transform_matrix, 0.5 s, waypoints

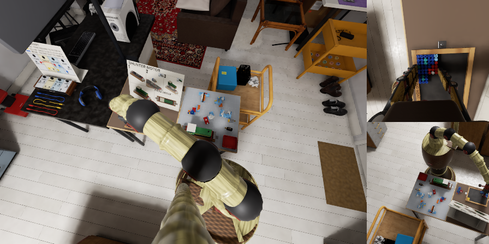R 227 707 35, 0 0 -100, 98 19 0, 58. Base. Camera 26 224 1003, 33 13 -93, 38 -92 1
matrix: -0.186 0.982 0.001 0.227 0.982 0.186 -0.004 0.707 -0.004 0.000 -1.000 0.035; gripper: 0.058
base: 0.000 0.000 0.000

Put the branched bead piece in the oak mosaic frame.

matrix: -0.186 0.983 0.002 0.227 0.983 0.186 -0.003 0.706 -0.004 0.001 -1.000 0.035; gripper: 0.075
